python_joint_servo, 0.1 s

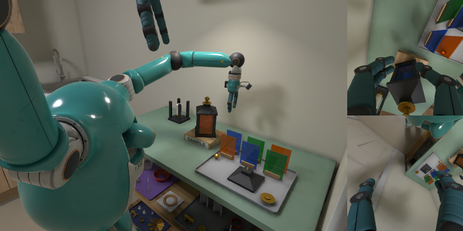R joints -6 146 82 87 -38 115 152, 237 -178 550, 25 0 -97, 0 100 0, 126, tips 0 -75 146, 12 74 147, -12 74 147. L joints 105 71 -89 72 -76 91 -92, 548 384 211, 2 7 -100, -41 -91 -7, 44, tips 0 31 145, 12 -30 147, -12 -30 146. Torso joints 477. Base. Camera 278 -582 561, -2 92 -38, 100 2 0
right.servo_j([-0.103, 2.555, 1.437, 1.526, -0.655, 2.016, 2.651])
right.gripper.move(0.126)
right.move_thumb(0.000, -0.075, 0.146)
right.move_index(0.012, 0.074, 0.147)
right.move_middle(-0.012, 0.074, 0.147)
left.servo_j([1.837, 1.247, -1.557, 1.254, -1.333, 1.587, -1.614])
left.gripper.move(0.044)
left.move_thumb(0.000, 0.031, 0.145)
left.move_index(0.012, -0.030, 0.147)
left.move_middle(-0.012, -0.030, 0.146)
torso.move(0.477)
base.move(0.000, 0.000, 0.000)

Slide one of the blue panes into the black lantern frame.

left.servo_j([1.811, 1.190, -1.541, 1.344, -1.359, 1.530, -1.607])
